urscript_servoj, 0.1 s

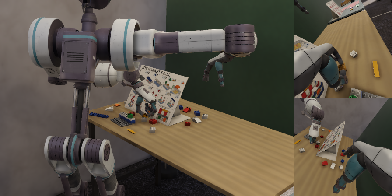R joints 90 111 -78 111 126 -56 -48, 424 -593 272, -10 8 -99, 78 63 -3, 119, tips 21 -14 152, 30 130 154, 6 130 155. L joints 79 17 -88 111 71 -60 -12, 386 -222 57, -11 5 -99, 24 97 2, 13, tips 24 -34 134, 26 -80 136, 9 -55 82. Torso joints 479. Base. Camera -1552 -538 826, 94 15 -32, 16 -99 0
servoj([1.5709, 1.9346, -1.3700, 1.9426, 2.1941, -0.9760, -0.8456]) # right
rq_move(0) # right
set_thumb([0.021, -0.014, 0.152]) # right
set_index([0.030, 0.130, 0.154]) # right
set_middle([0.006, 0.130, 0.155]) # right
servoj([1.3860, 0.2947, -1.5367, 1.9438, 1.2427, -1.0527, -0.2126]) # left
rq_move(228) # left
set_thumb([0.024, -0.034, 0.134]) # left
set_index([0.026, -0.080, 0.136]) # left
set_middle([0.009, -0.055, 0.082]) # left
set_torso([0.479])
set_base([0.000, 0.000, 0.0000])

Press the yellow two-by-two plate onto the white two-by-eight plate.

servoj([1.5703, 1.9342, -1.3692, 1.9426, 2.1927, -0.9766, -0.8443]) # right
servoj([1.3635, 0.3709, -1.5079, 2.0167, 1.1355, -1.0438, -0.0411]) # left
rq_move(255) # left
set_thumb([0.026, -0.046, 0.129]) # left
set_index([0.028, -0.068, 0.131]) # left
set_middle([0.009, -0.055, 0.080]) # left
set_base([0.000, 0.000, -0.0003])
